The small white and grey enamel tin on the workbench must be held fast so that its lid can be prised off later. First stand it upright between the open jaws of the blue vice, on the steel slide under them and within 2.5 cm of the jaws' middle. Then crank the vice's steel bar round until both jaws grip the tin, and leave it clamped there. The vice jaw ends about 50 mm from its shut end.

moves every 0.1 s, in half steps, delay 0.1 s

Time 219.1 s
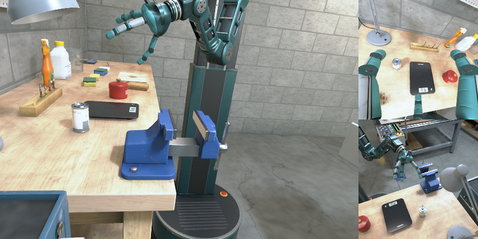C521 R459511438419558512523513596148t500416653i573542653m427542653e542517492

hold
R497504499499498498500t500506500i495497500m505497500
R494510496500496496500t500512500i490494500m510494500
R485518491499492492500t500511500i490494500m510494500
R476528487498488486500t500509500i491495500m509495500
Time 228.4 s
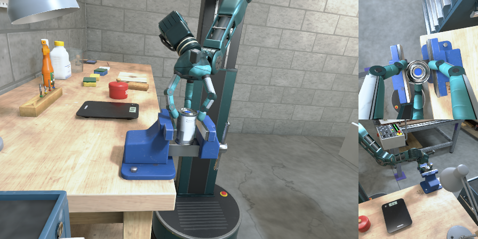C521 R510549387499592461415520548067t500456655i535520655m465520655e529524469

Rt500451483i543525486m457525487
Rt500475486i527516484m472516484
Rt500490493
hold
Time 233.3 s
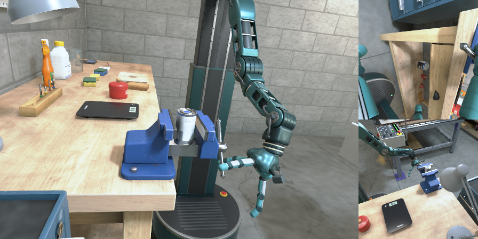C521 R547604396424564487439435545148t500391635i599557633m406554638e566529470

R481472608i493496505
R482438592
R487410559i497498502
R492396521
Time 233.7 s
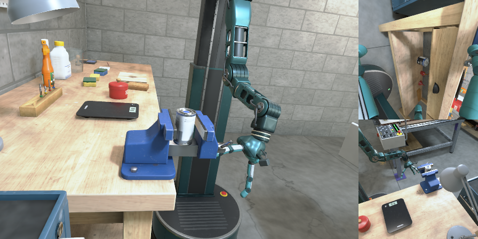C521 R545600416425565488437434542148t500391635i592553639m406554638e561538493

R498398477i504502497
R502410442i508505494
R508438411i512507491
R512472391i515509489
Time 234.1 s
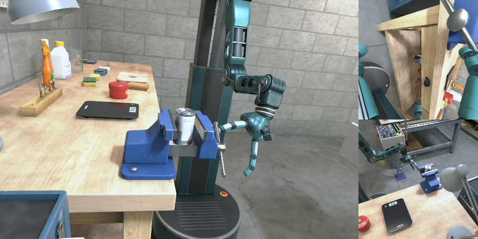C521 R544581414425565489438435543148t500392635i583548645m406554638e561538492

R513514389i517510487
R514550399i516509487
R512580431i511507489
R507598468
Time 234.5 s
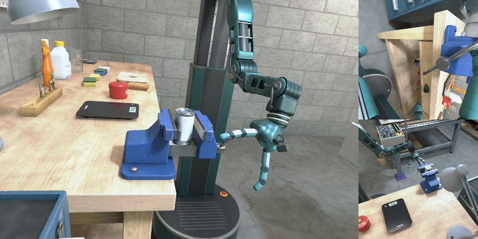C521 R546582393424564489439435546148t500392635i598556635m406554638e565530472

R501604513i503502496
R494596549i502501497
R487572583i501500498
R484542604i499499499
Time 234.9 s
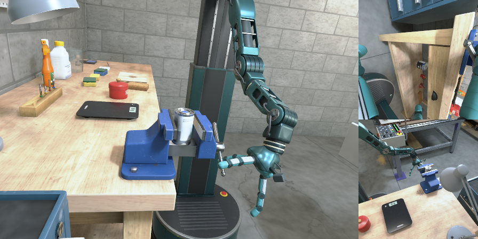C521 R546602393424564488439435545148t500391635i600558633m406554638e566527467

R481502612i498499499
R481464608i499500499
R483428584
R486404550
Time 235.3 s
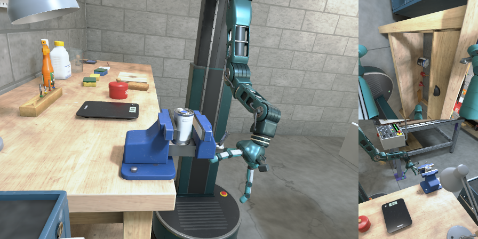C521 R544603412424564488437435542148t500391635i592553639m406554638e561538490

R494394505i507504494
R499396468i508505493
R505416429i509505492
R510444405i512507490
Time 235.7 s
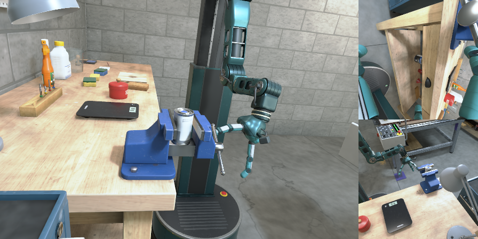C521 R543584416425565488437435542148t500392635i589551641m406554638e560539494

R513484393i513508489
R512520391i514508488
R513558413i511506490
R512584440
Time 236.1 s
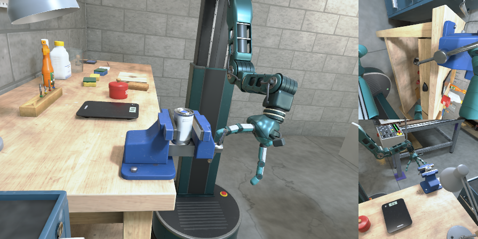C521 R544580397424564489439435545148t500392635i594554637m406554638e564532475

R506598480
R499602518
R491590557i503502496
R487570587i501501497
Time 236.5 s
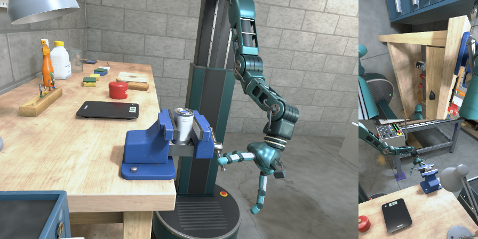C521 R545598390424563488439435546148t500391635i600558633m406554638e566526465

R483534607i500500498
R480496617i499499499
R481454603i500500498
R483424583
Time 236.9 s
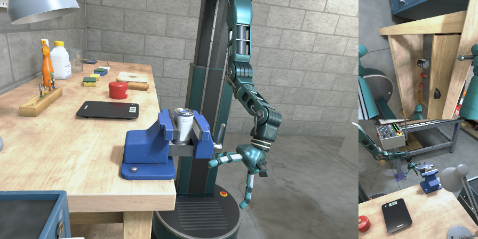C521 R543605408424564487438435543148t500391635i596555636m406554638e562536485

R488412545
R492412512
R497424488i509505492
R501440478i510506491
